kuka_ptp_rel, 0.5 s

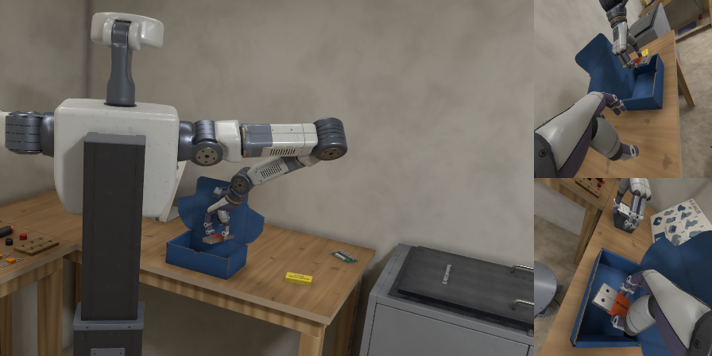R joints 29 99 -71 139 48 -28 22, 298 -312 967, -9 -7 -99, 79 61 -11, 36, tips 15 20 124, 24 71 125, 7 72 125, -10 42 56, -22 42 51. L joints 82 27 -112 107 85 -20 -13, 411 -74 978, 1 -21 -98, -1 98 -21, 70, tips 15 -5 125, 24 -89 125, 6 -89 125, -10 -40 66, -21 -39 60. Torso joints 821. Base. Camera -1389 -64 1630, 94 -22 -26, -20 -97 10

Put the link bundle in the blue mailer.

R: PTP_REL {A1 0.87, A2 -12.25, A3 5.98, A4 -5.25, A5 16.13, A6 -4.23, A7 -25.46}
R: GRIP(21.6)
L: PTP_REL {A1 0.06, A2 0.00, A3 -0.04, A4 0.28, A5 -0.83, A6 0.00, A7 0.85}
